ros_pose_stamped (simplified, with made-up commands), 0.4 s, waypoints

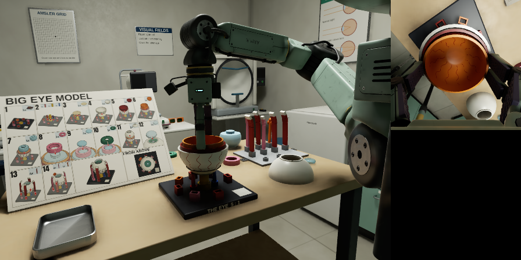R 499 250 142, 1 0 -100, 94 -35 1, 99. Base. Camera -59 412 282, 95 -25 -20, -26 -96 -4
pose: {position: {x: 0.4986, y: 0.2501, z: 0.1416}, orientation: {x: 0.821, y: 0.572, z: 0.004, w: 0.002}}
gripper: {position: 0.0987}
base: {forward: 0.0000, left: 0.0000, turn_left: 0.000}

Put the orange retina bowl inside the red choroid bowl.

pose: {position: {x: 0.4985, y: 0.2501, z: 0.1415}, orientation: {x: 0.821, y: 0.572, z: 0.004, w: 0.002}}
gripper: {position: 0.1119}
base: {forward: 0.0000, left: 0.0001, turn_left: 0.000}
